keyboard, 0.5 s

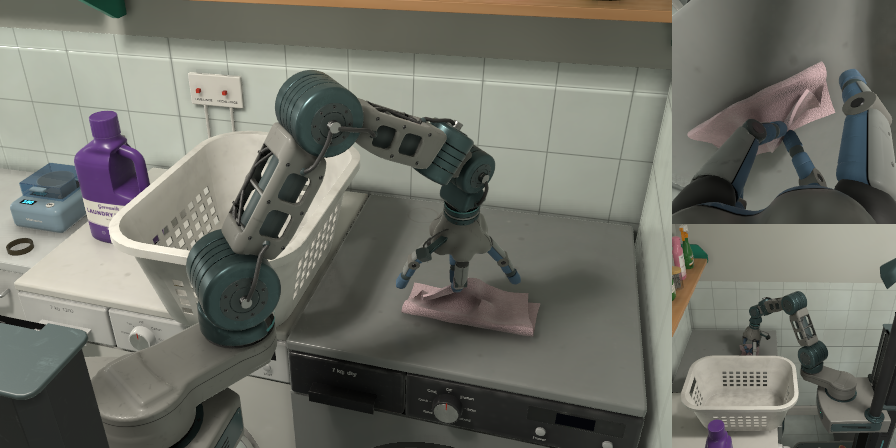R 196 745 1047, 3 98 19, 2 -19 98, 0, tips 0 -7 159, 99 0 155, 0 10 160, -104 0 153. Camera 811, -2 51 86, 100 3 0

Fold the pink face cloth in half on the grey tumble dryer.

> a3 r18 w12 k5 e24 j3 ring 4 0 1
